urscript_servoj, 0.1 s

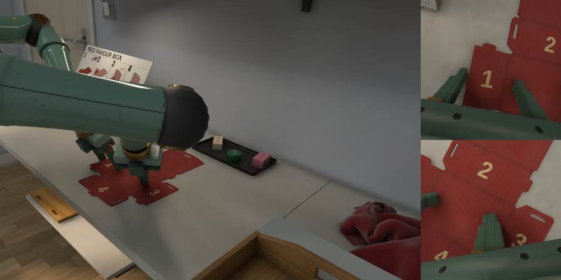R joints 89 35 -110 111 -143 58 30, 481 -79 17, 31 31 -90, 71 -71 1, 0. L joints 100 17 -123 113 -153 79 94, 455 64 17, 41 0 -91, 8 -100 4, 76. Torso joints 291. Base. Camera 63 -763 478, 63 66 -39, 74 -67 6
servoj([1.5552, 0.6192, -1.9153, 1.9324, -2.4933, 1.0099, 0.5193]) # right
rq_move(255) # right
servoj([1.7376, 0.3031, -2.1430, 1.9791, -2.6655, 1.3791, 1.6444]) # left
rq_move(79) # left
set_torso([0.291])
set_base([0.000, 0.000, 0.0000])

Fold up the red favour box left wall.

servoj([1.5445, 0.6131, -1.9169, 1.9181, -2.4926, 1.0015, 0.5198]) # right
servoj([1.7509, 0.2871, -2.1223, 1.9742, -2.6394, 1.3929, 1.6315]) # left
set_base([0.000, 0.000, 0.0006])
